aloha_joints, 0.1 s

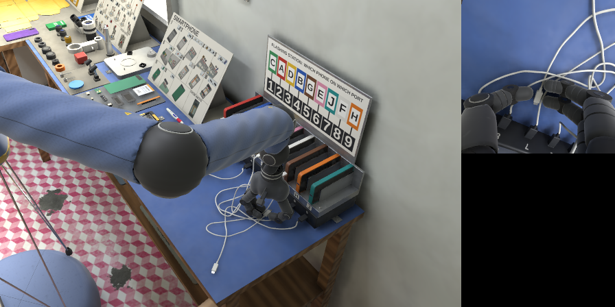R joints 94 65 -117 92 -64 2 0, 709 -587 5, 1 4 -100, -44 90 3, 16, tips 0 -20 159, 15 19 160, -15 19 160. Torso joints 705. Base. Camera 107 -1206 1001, 45 60 -66, 81 -59 1
[1.638, 1.140, -2.048, 1.609, -1.126, 0.036, 0.008, 0.11, 0.000, -0.020, 0.159, 0.015, 0.019, 0.160, -0.015, 0.019, 0.160, 0.705, 0.000, 0.000, 0.000]

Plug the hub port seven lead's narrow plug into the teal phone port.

[1.634, 1.139, -2.048, 1.612, -1.122, 0.033, 0.011, 0.11, 0.000, -0.021, 0.159, 0.015, 0.019, 0.160, -0.015, 0.019, 0.160, 0.705, 0.000, 0.000, 0.000]
